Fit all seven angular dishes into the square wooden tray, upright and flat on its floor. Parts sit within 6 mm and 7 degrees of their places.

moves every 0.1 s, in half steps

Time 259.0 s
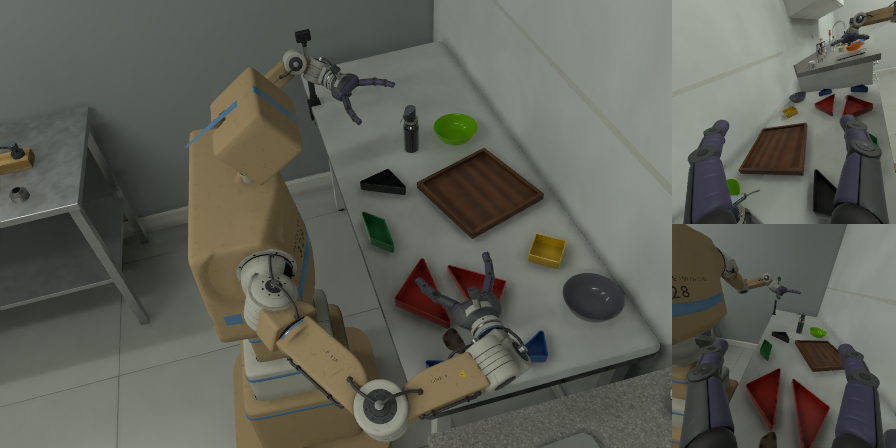C547 R533745443474507596595487527126t500426646i500574647e492734364 L498748602572507431432529433126t500575646i500426647e400753619

R497498499 L497498499t500499500i500501500
L502500487501502502500t500488500i500512500
L505502469502504503500t500488500i500512500
L510508450504506507500t500490500i500511500
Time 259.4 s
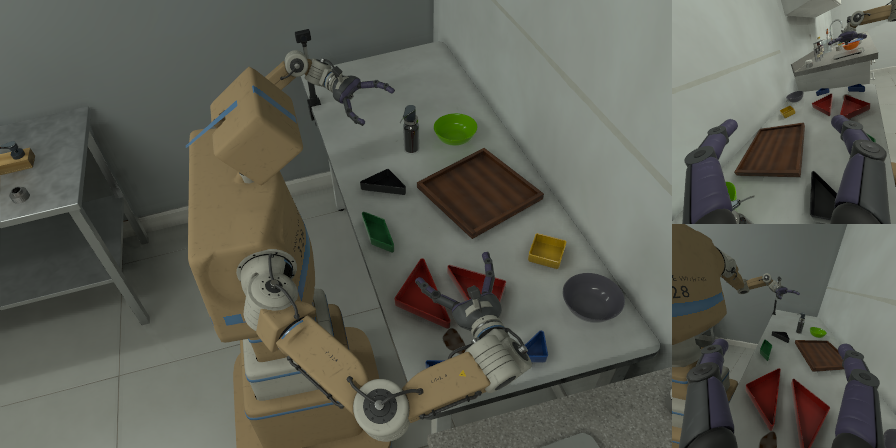C547 R533745443474507596595487527126t500426646i500574647e492734364 L498749599571509430431529434112t500564646i500436647e401754619

L516512432503506510500t500493500i500511500
L519516419505508513500t500494500i500511500
L522522408506510515500t500495500i500511500
L525524401506512515500t500494500i500511500
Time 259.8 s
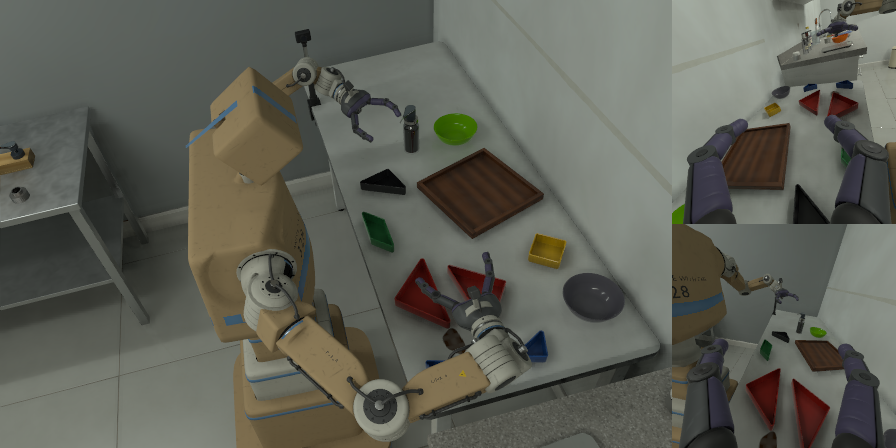C547 R533745443474507596595487527126t500426646i500574647e492734364 L503754582565518426424524439091t500556646i500449647e405756619

L523526398508512514500t500493500i500511500
L522526401508512514500t500492500i500511500
L522528401508510514500t500492500i500512500
L524530400508510514500t500492500i500512500
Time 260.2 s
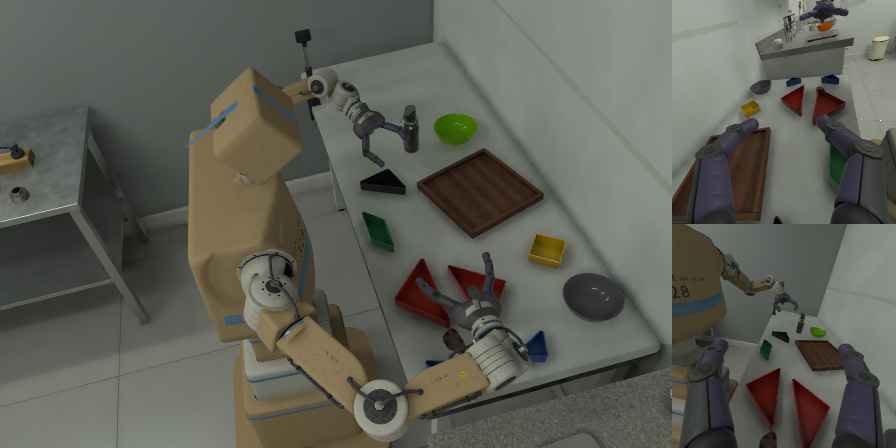C547 R533745443474507596595487527126t500426646i500574647e492734364 L509761557554530422416518449065t500546647i500464647e416755621

L524530404510510513500t500492500i500512500
L525532401510512513500t500493500i500513500
L525532401510512513500t500489500i500513500
L525534401511510514500t500488500i500512500
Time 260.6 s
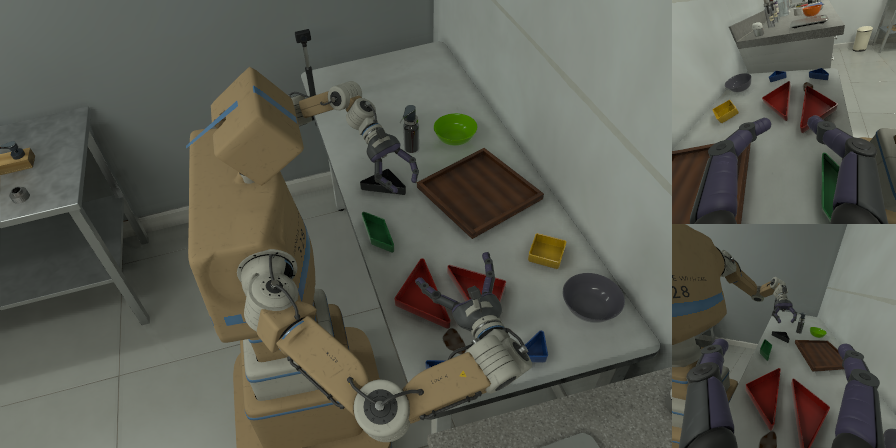C547 R533745443474507596595487527126t500426646i500574647e492734364 L515769536544540420410513458038t500534647i500479647e436760615

L523534402513510513500t500487499i500506499
L523536402512512512500t500487499i500505499
L523540405512512512500t500488500
L523544405512510512500t500495498i500512496
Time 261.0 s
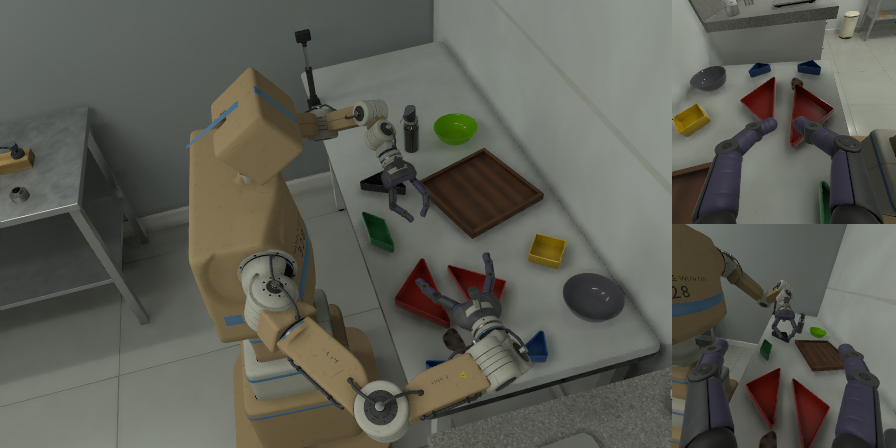C547 R533745443474507596595487527126t500426646i500574647e492734364 L520779514532551420406507467016t500518646i500485646e457764602

L522544408513510511500t500496500i500501500
L523550410512510509500t500493498i500509497
L522556412512508509500t500485494i500517491
L520558421510508508500t500499500i500501500
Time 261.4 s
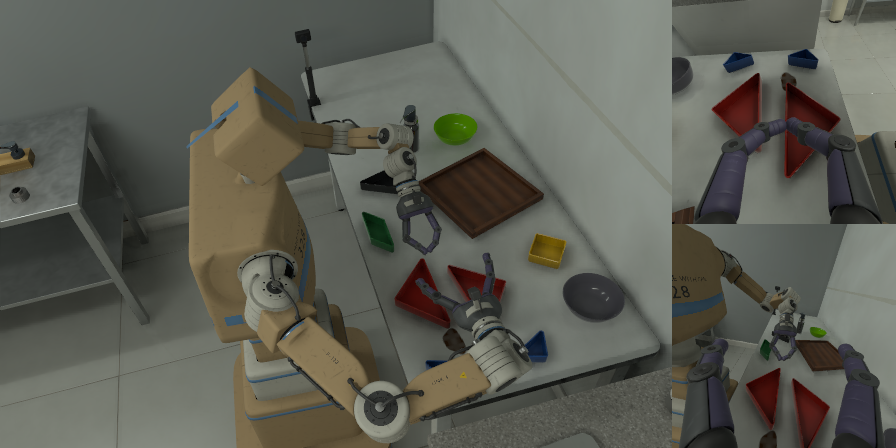C547 R533745443474507596595487527126t500426646i500574647e492735364 L525791494522559423403503475000t500509643i500497642e471764585

L516558432509506507500t500505503i500489504
L512554446508504505500
L508546463507504503500
L504532479
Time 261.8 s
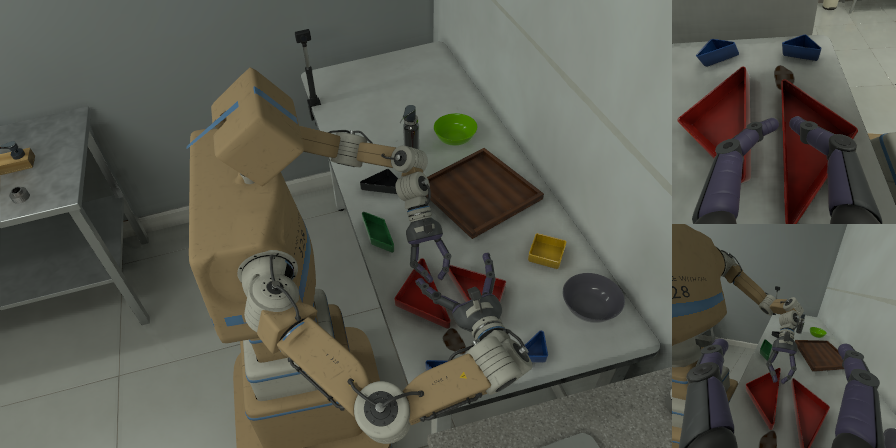C547 R533745443474507596595487527126t500426646i500574647e492735364 L528801484516564425402500479012t500515646i500486646e477764572

L500512493
hold
hold
hold
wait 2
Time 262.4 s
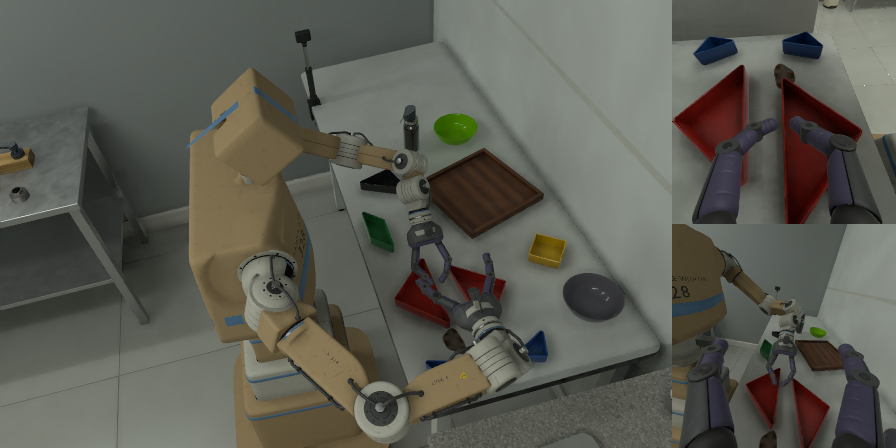C547 R533745443474507596595487527126t500426646i500574647e492735364 L528803483516564425402500479013t500515646i500485646e477765571

L497494502
hold
hold
L497500502
L497514502
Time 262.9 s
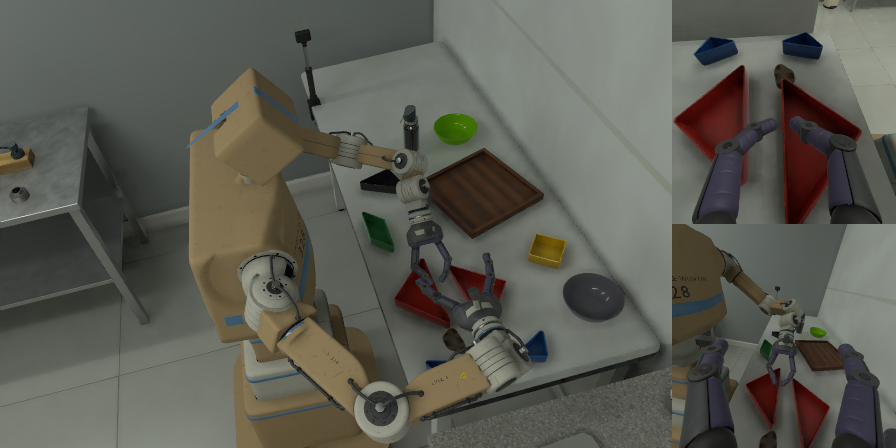C547 R533745443474507596595487527126t500426646i500574647e492735364 L528803483517564425402500479013t500515646i500485646e476765571

L497528502
L498536501
L498538501
L497528502
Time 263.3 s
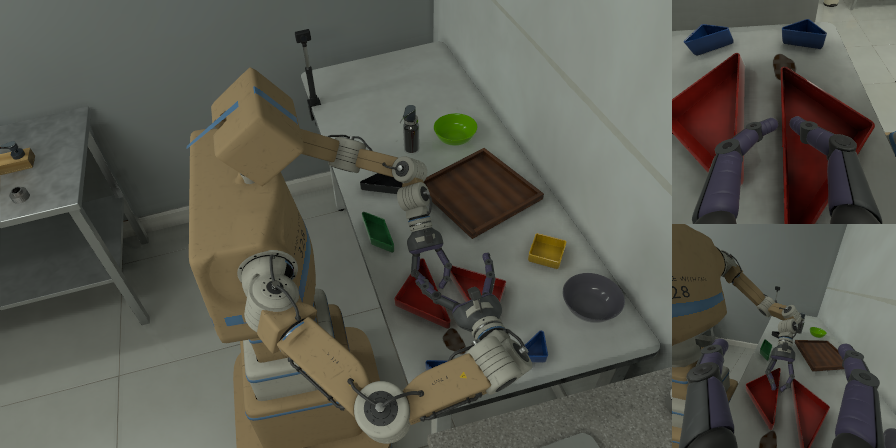C547 R533745443474507596595487527126t500426646i500574647e492735364 L528811483516564425402500479013t500515646i500485646e475768570

L497518502
hold
L497500502
hold
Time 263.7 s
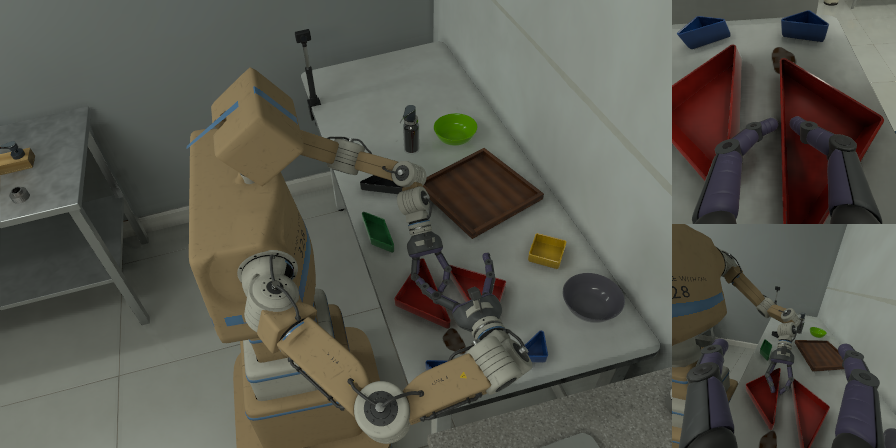C547 R533745443474507596595487527126t500426646i500574647e492735364 L528814483516564425402500479013t500515646i500485646e474769570

hold
L498496501t500495500i500504500
hold
Lt500495500i500504500
Lt500495500i500504500
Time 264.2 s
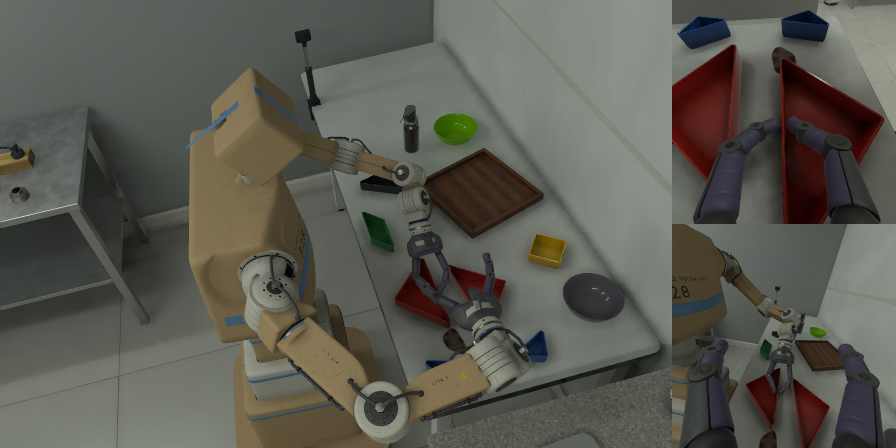C547 R533745443474507596595487527126t500426646i500574647e492735364 L528814483517564425402500479005t500510646i500489646e474769570

Lt500495500i500504500
Lt500496500i500504500
Lt500495497i500507497
Lt500485492i500522488
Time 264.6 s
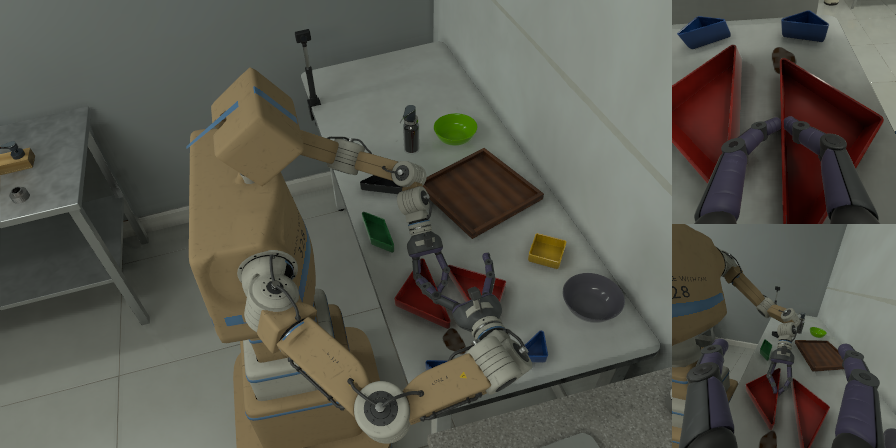C547 R533745443474507596595487527126t500426646i500574647e492735364 L528814484517564425402500479000t500507646i500490647e474769570

Lt500477485i500534477
Lt500475484i500536475
L498494501
L497476502
L498454504500498500500
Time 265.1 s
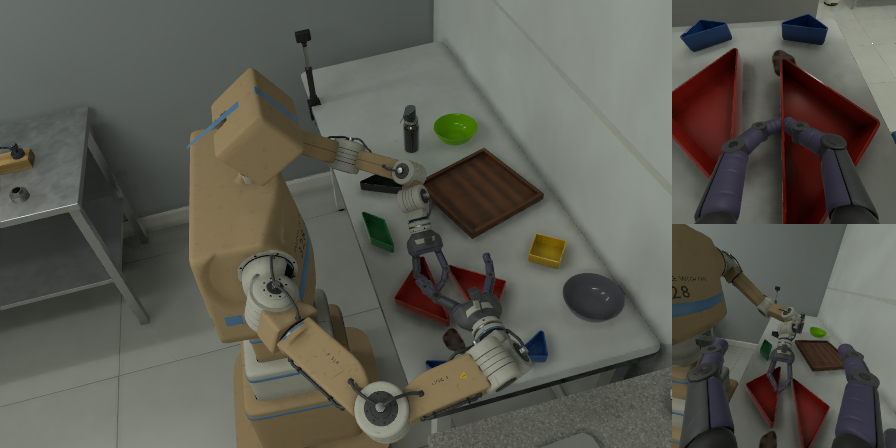C547 R533745443474507596595487527126t500426646i500574647e492735364 L528810484517564425402500478000t500505645i500492645e474768570

L500434512500494500500
L502424527501488502500
L508424556499476503500
L512434583499462503500
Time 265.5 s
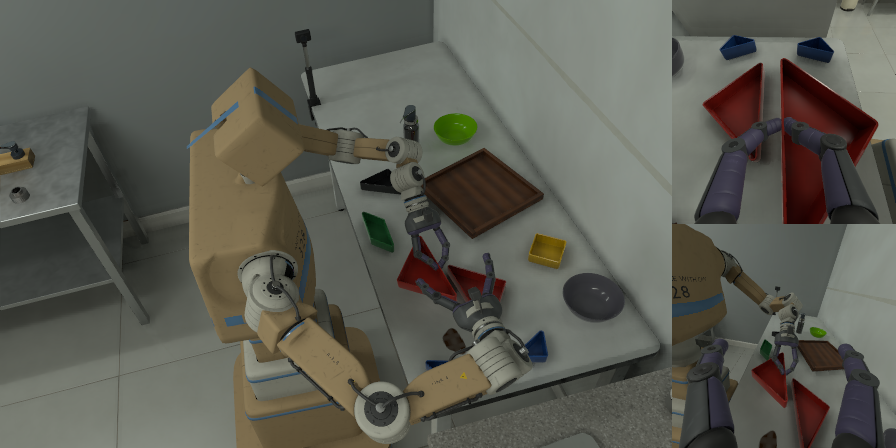C547 R533745443474507596595487527126t500426646i500574647e492735364 L530796492527565429407500464000t500505645i500492645e475765576

L517454599499454503500e472496566
L518468605498450501500e464498565
L519480607497448502500
L520488612497446502500
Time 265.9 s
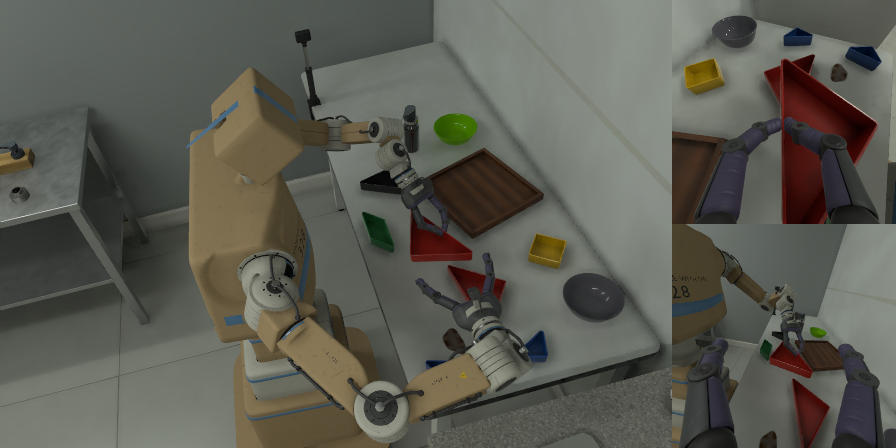C547 R533745443474507596595487527126t500426646i500574647e492734364 L536790516551564443427498432000t500505645i500492645e467765590

L522494611498448501500e460520526
L522496608498448501500e464556475
L523500610498446501500e471574436
L520508609498446501500e478560439
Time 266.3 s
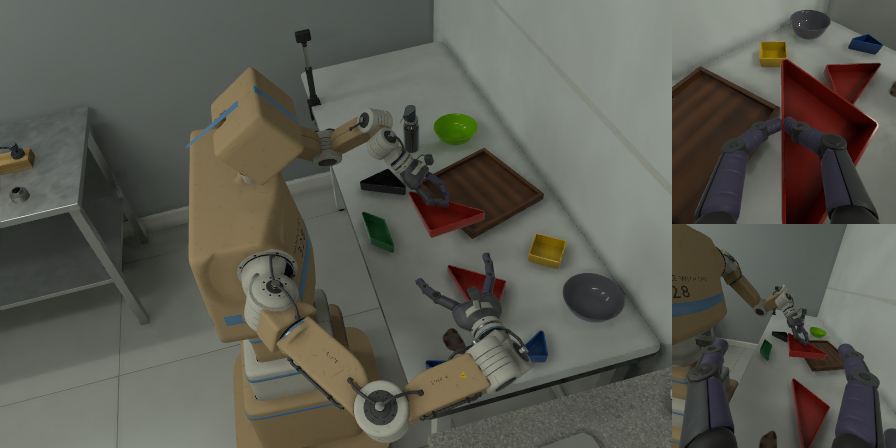C547 R533745443474507596595487527126t500426646i500574647e492734364 L541789540569564465459496409000t500505645i500492645e458775588

L520510609499446503500e483540456
L520510609499444503500e484522477
L519510607498446501500e480516493
L523512610500446500500e477522486
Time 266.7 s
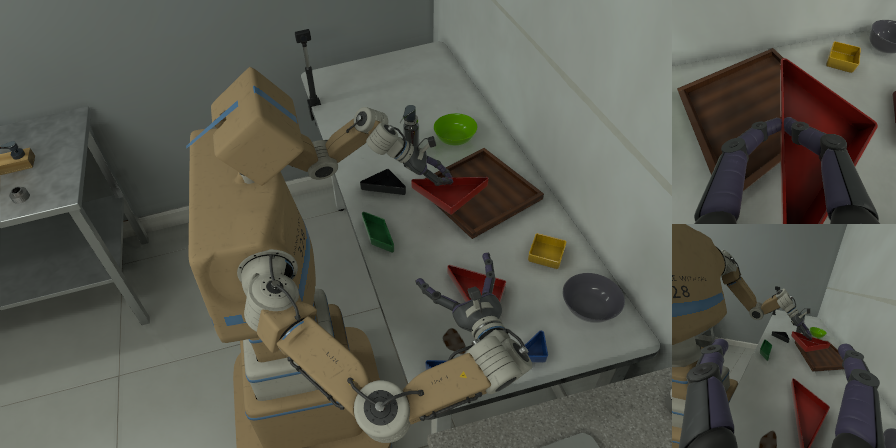C547 R533745443474507596595487527126t500426646i500574647e492734364 L547792565577564494498494400000t500505645i500492645e454781583

L524514607500446500500e474524483
L520516604497446499500e473514505
L516516597497450499500e479498531
L516516590499454498500e492480549
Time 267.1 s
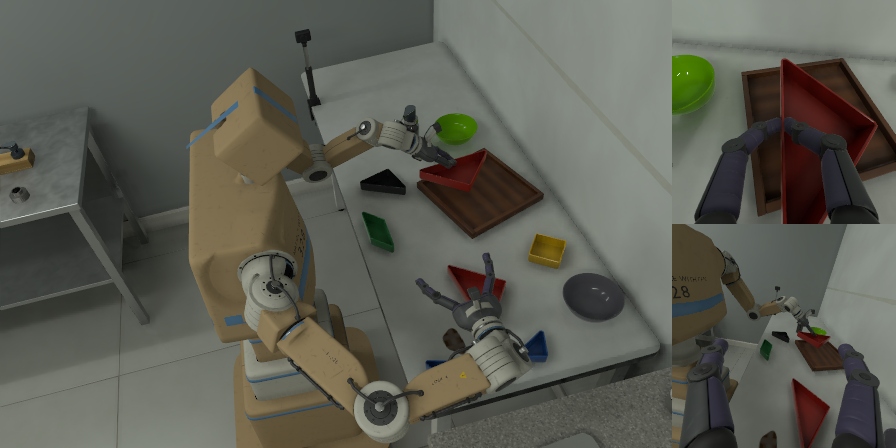C547 R533745443474507596595487527126t500426646i500574647e492735364 L552796588573565522535492407000t500505645i500492645e450784583

L514516575501462497500e500470551
L510514559502472496500
L504508535502484499500
hold
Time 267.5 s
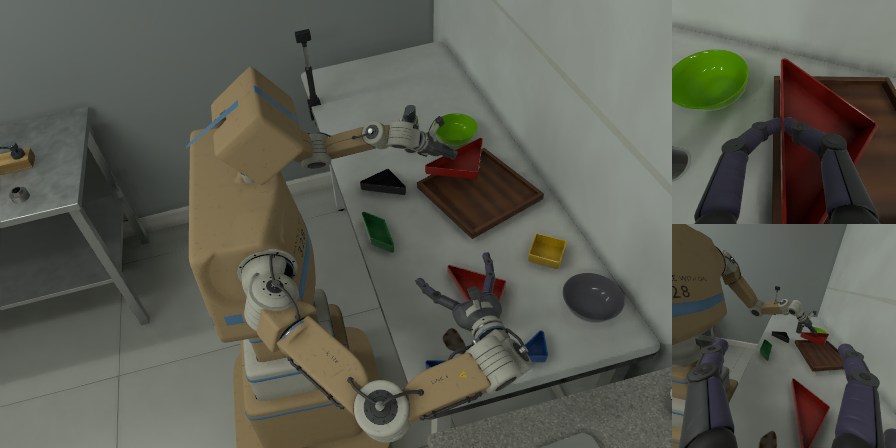C547 R533745443474507596595487527126t500426646i500574647e492734364 L555799599568564534551492414000t500505645i500492645e450779590

hold
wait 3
L497498499
hold
hold
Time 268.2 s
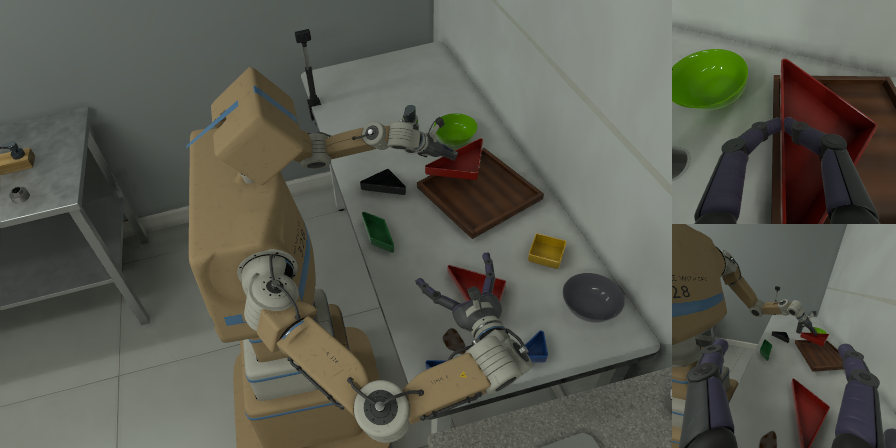C547 R533745443474507596595487527126t500426646i500574647e492734364 L554799598568564535551492414000t500505645i500492645e450779591

hold
L503502501498498497500
L504510502495496496500
L501518502e498508492
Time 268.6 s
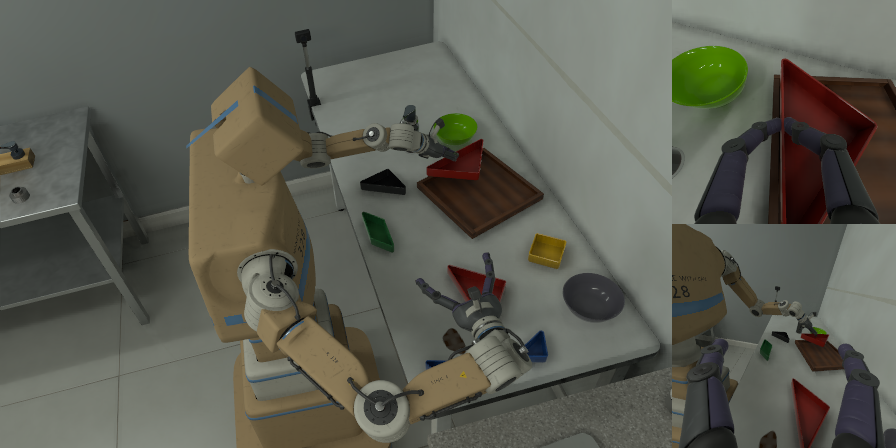C547 R533745443474507596595487527126t500426646i500574647e492734364 L555801599569564535552490415000t500505645i500492645e450779591

L499524498499500498500e496508493
L497530499
L497530502
L498526501
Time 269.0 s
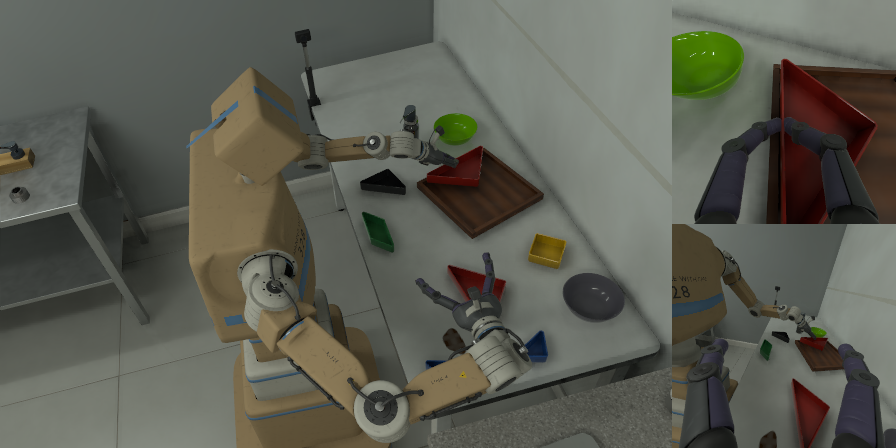C547 R533745443474507596595487527126t500426646i500574647e492734364 L555808598569564535552490415000t500505645i500492645e448780590

L497518499
L497508499
hold
hold
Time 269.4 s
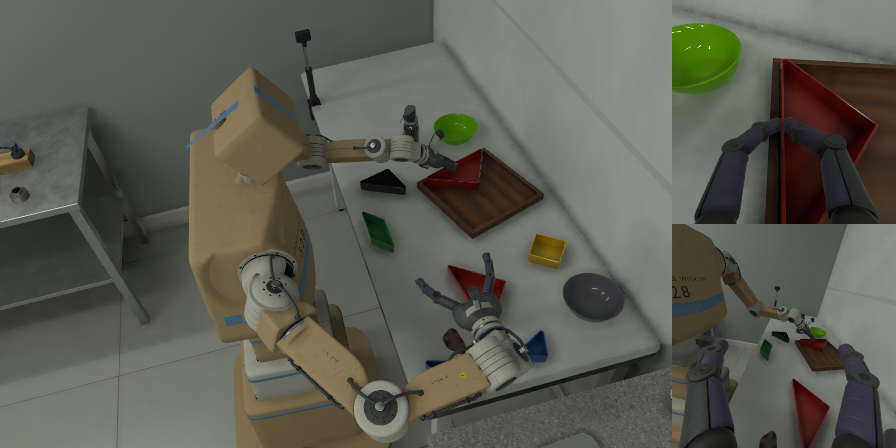C547 R533745443474507596595487527126t500426646i500574647e492734364 L555810598569564535552490415000t500505645i500492645e448780590

hold
Lt500487493i500520490
Lt500499500i500501500
L498498501t500502500i500498500
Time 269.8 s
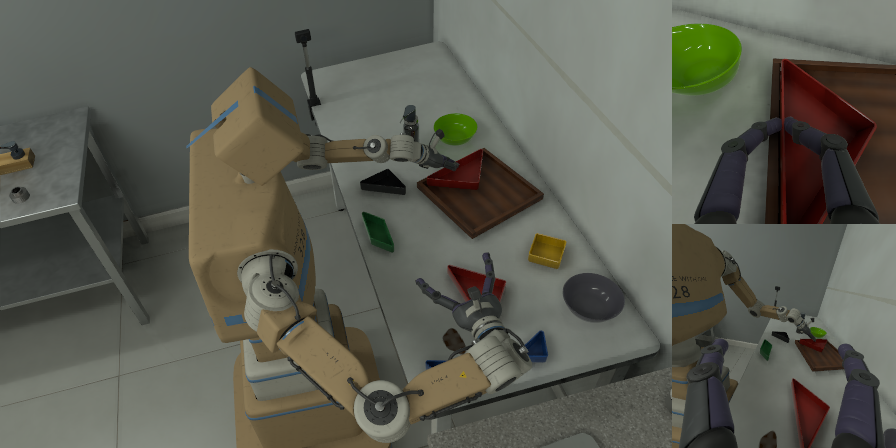C547 R533745443474507596595487527126t500426646i500574647e492734364 L555810598569564535552490415000t500507646i500491646e448780590

Lt500504500i500496500
Lt500507500i500495500
Lt500508500i500495500
Lt500505500i500498500
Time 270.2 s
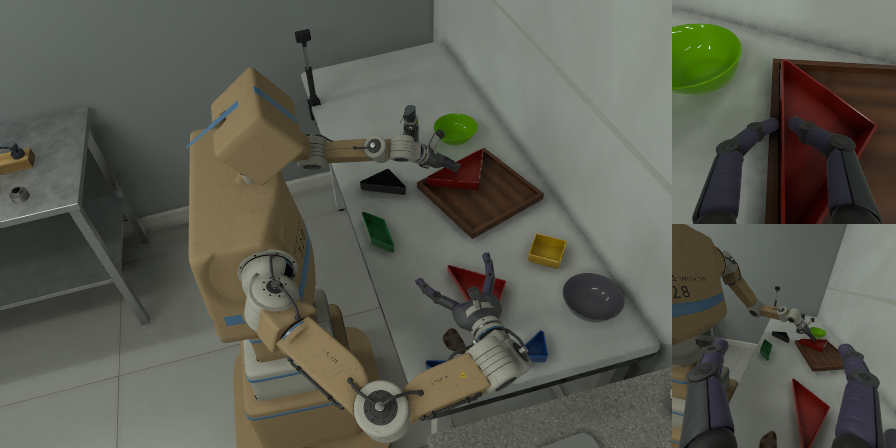C547 R533745443474507596595487527126t500426646i500574647e492734364 L555810598569564534552489415011t500513646i500486646e448780590

hold
hold
hold
L497476499
L501452497502502499500
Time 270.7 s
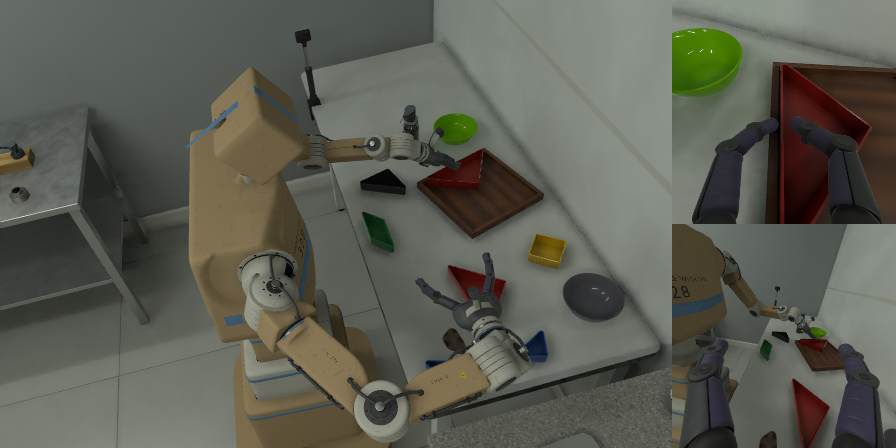C547 R533745443474507596595487527126t500426646i500574647e492735364 L555807598569563534552490415013t500515646i500486646e448780590

L508434490502508496500
L514422480505514492500
L523412465510522489500e523488496
L530408449512530486500e527486495
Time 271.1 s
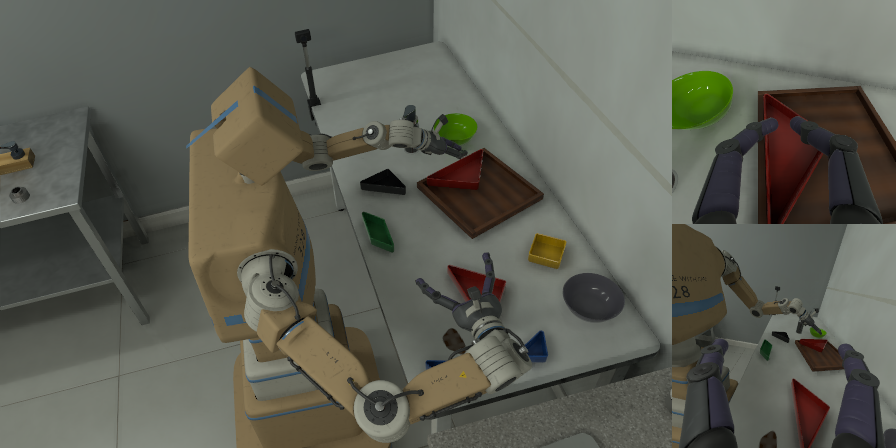C547 R533745443474507596595487527126t500426646i500574647e492734364 L560790592577557528539492409013t500515646i500486646e451779589

L529410436516538484500
L523418426518544483500
L514424415518548483500
L502436406517552485500e521494485
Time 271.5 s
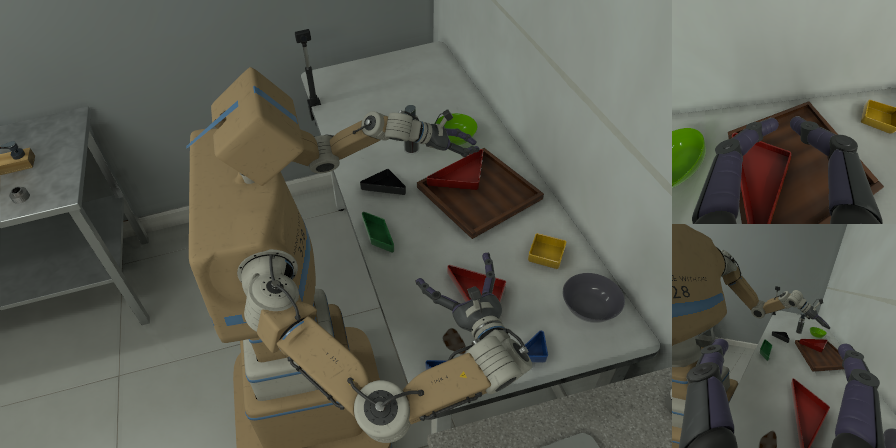C547 R533745443474507596595487527126t500426646i500574647e492734364 L565773574589544507507502400013t500515646i500486646e456778586

L487450400519554489500e520492490
L473466400520556490500e517490497
L456484398519560496500e512488505
L441502409519558500500i500500501e510484513
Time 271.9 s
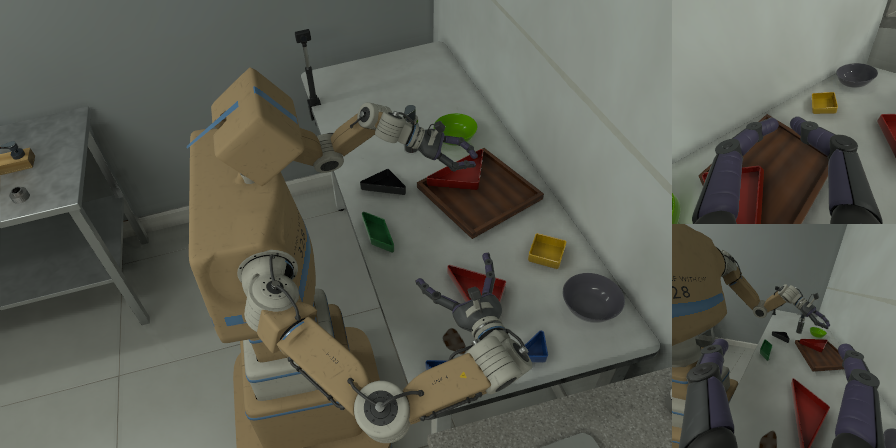C547 R533745443474507596595487527126t500426646i500574647e492735364 L558767551588540476467517407013t500515646i500486646e459777585

L427518420519556505500e501478530
L417530431520554509500e493464558
L411540448518550515500e485450576
L403550462516548519500e480446577
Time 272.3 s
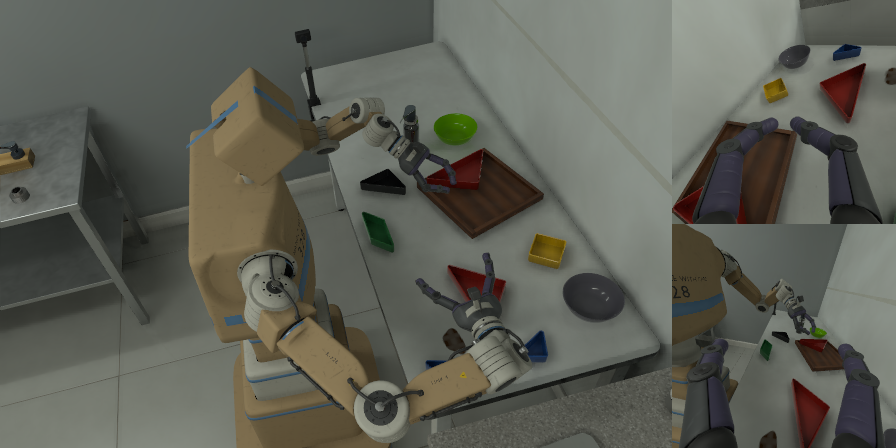C547 R533745443474507596595487527126t500426646i500574647e492734364 L540774536571551452434527430013t500515646i500486647e457770596

L400552473514544520500e477448567
L396556482515540521500e476456554
L399554495513534522500e477462544
L397554503513532525500e477462539
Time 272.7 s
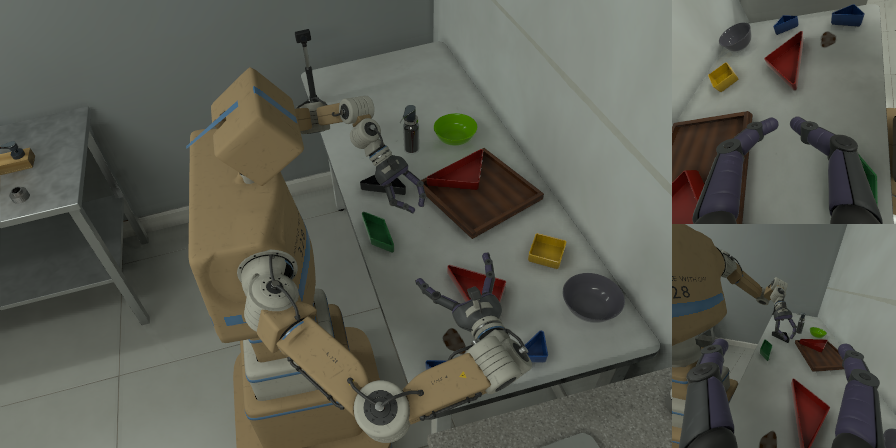C547 R533745443474507596595487527126t500426646i500574647e492735364 L518787533548566442414522453013t500515646i500486647e451761608

L396552509511530526500e477464535
L397550515511528526500e476462533
L404546518510524524500e478470525
L411540518508520525500e481482518
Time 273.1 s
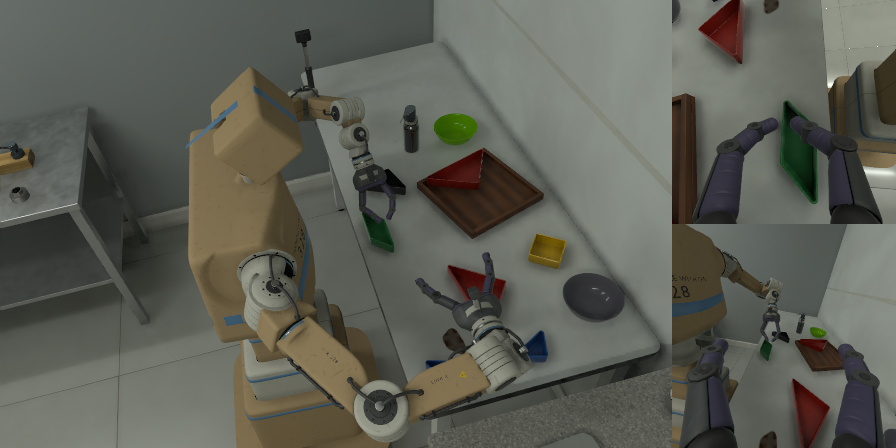C547 R533745443474507596595487527126t500426646i500574647e492734364 L496798536524577441404509472013t500515646i500486647e445754615

L427534518506516522500e488482514
L442526516505512516500e490482511
L468512509503506510500
L488504503
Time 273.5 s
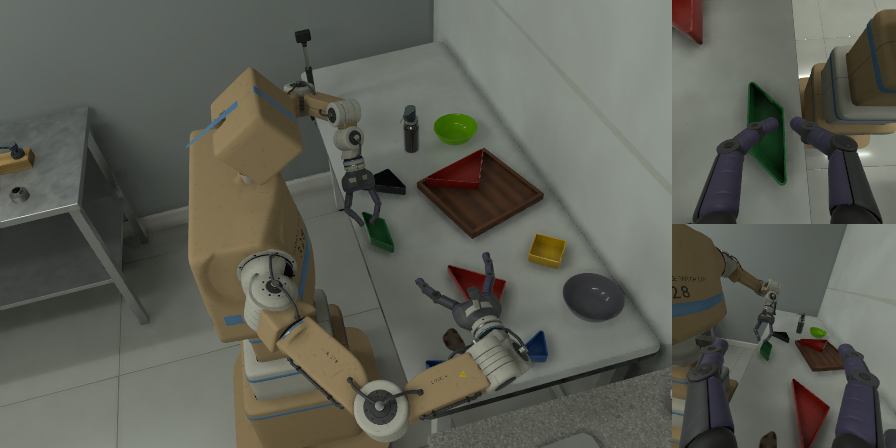C547 R533745443474507596595487527126t500426646i500574647e492734364 L486803538513581443402500479013t500515646i500486647e442751618

hold
hold
L498512501
L498528501
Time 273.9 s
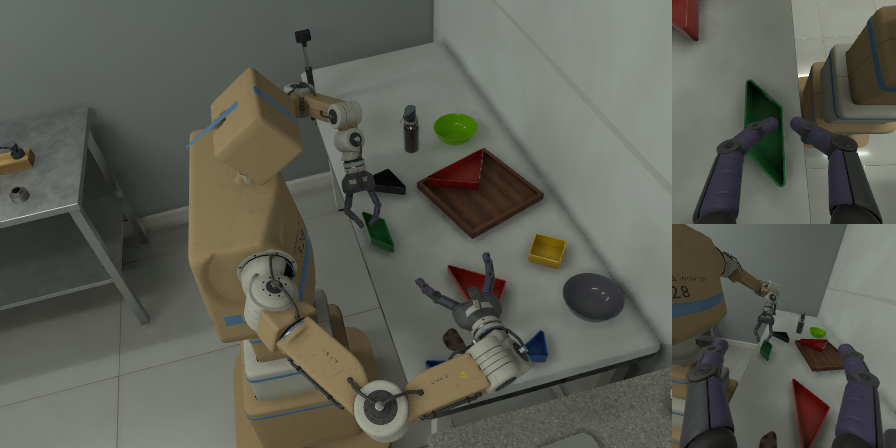C547 R533745443474507596595487527126t500426646i500574647e492734364 L486805538512581443402500479013t500515646i500486647e442751618

L500536500
L499536498
L497528499
L498520501
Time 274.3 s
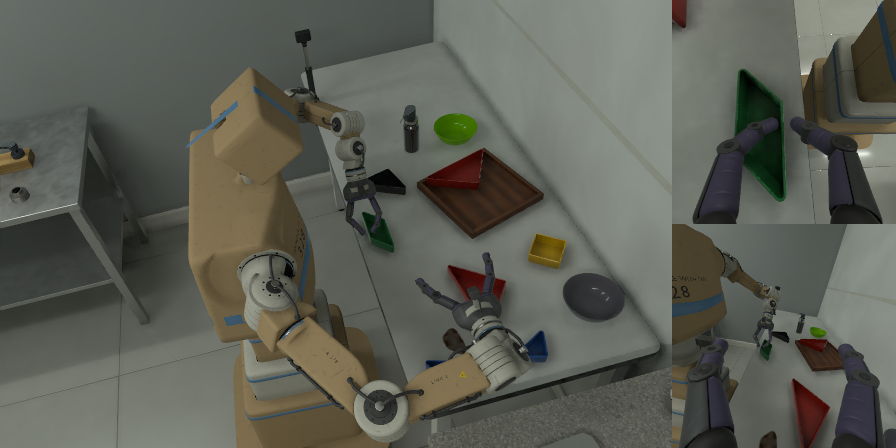C547 R533745443474507596595487527126t500426646i500574647e492734364 L486812538512581443402500479013t500515646i500486647e440755617

hold
L498500501
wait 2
L498498501t500496501i500506500
hold
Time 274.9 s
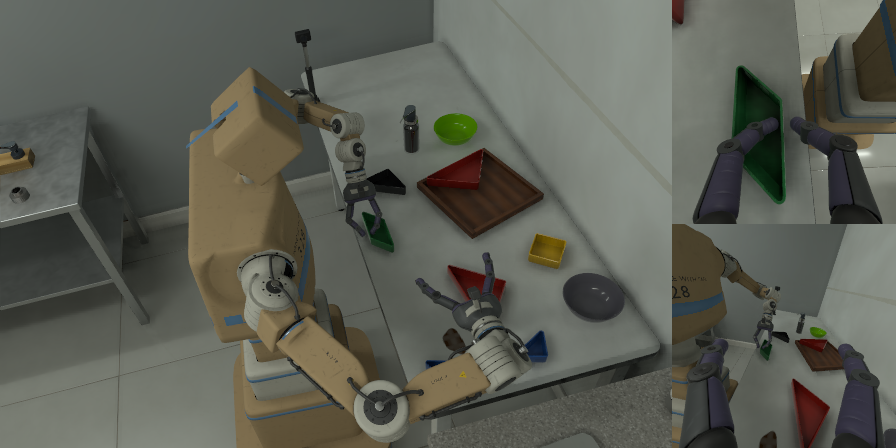C547 R533745443474507596595487527126t500426646i500574647e492734364 L486813538512581443402500479011t500514646i500487647e440756616

Lt500495500i500506500
Lt500494499i500506499
L498488501t500494499i500505499
L498468501t500499500i500503499
